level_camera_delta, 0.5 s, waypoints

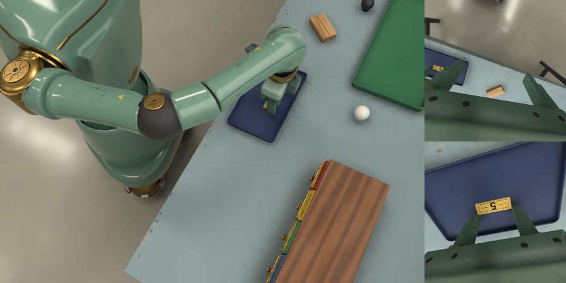R 89 827 474, 0 100 -1, 49 1 87, 59. L 17 637 726, 0 100 0, 36 0 93, 110. Base. Camera 844, -8 91 40, 100 9 0

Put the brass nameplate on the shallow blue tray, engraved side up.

R500499499500500500511 L500500500 B500500500
